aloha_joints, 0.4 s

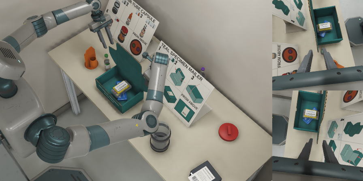R joints 60 13 -57 64 64 -87 -49, 725 -39 1019, 0 26 -97, 100 -1 0, 38. L joints 57 36 -52 54 84 -84 -82, 726 329 998, 0 -42 -91, -100 0 0, 38. Torso joints 929. Base. Camera -74 -898 2697, 35 43 -83, 76 -64 -1
[0.998, 0.625, -0.902, 0.949, 1.461, -1.463, -1.428, 0.30, 1.049, 0.221, -1.002, 1.124, 1.117, -1.520, -0.848, 0.30, 0.929, 0.000, 0.000, 0.000]

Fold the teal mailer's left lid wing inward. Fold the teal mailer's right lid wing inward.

[0.954, 0.581, -0.906, 0.916, 1.431, -1.396, -1.435, 0.30, 1.014, 0.176, -1.018, 1.028, 1.084, -1.445, -0.895, 0.30, 0.929, 0.000, 0.000, 0.000]
